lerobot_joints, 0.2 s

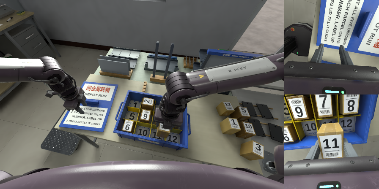R joints 102 34 -113 129 -71 -3 15, 328 -107 978, 0 -1 -100, -21 -98 1, 55. L joints -53 128 26 111 -52 10 50, 433 325 962, 0 0 -100, 100 0 0, 40. Torso joints 812. Base. Head 0 54. Camera 130 2 1513, 58 0 -81, 0 -100 0
{"right_j1.pos": 101.6, "right_j2.pos": 33.6, "right_j3.pos": -113.4, "right_j4.pos": 129.0, "right_j5.pos": -71.3, "right_j6.pos": -2.8, "right_j7.pos": 15.3, "right_grip.pos": 50, "left_j1.pos": -52.6, "left_j2.pos": 128.4, "left_j3.pos": 26.2, "left_j4.pos": 110.7, "left_j5.pos": -52.1, "left_j6.pos": 10.0, "left_j7.pos": 49.6, "left_grip.pos": 36, "t1.pos": 812.0, "forward.pos": 0.0, "left.pos": 0.0, "turn_left.pos": 0.0, "pan.pos": -0.1, "tilt.pos": 54.0}

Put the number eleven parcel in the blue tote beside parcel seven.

{"right_j1.pos": 100.8, "right_j2.pos": 30.9, "right_j3.pos": -112.5, "right_j4.pos": 127.2, "right_j5.pos": -71.0, "right_j6.pos": -2.7, "right_j7.pos": 16.2, "right_grip.pos": 46, "left_j1.pos": -52.7, "left_j2.pos": 128.5, "left_j3.pos": 26.2, "left_j4.pos": 110.7, "left_j5.pos": -52.0, "left_j6.pos": 9.9, "left_j7.pos": 49.7, "left_grip.pos": 36, "t1.pos": 812.9, "forward.pos": 0.1, "left.pos": 0.0, "turn_left.pos": 0.0, "pan.pos": 0.0, "tilt.pos": 54.0}
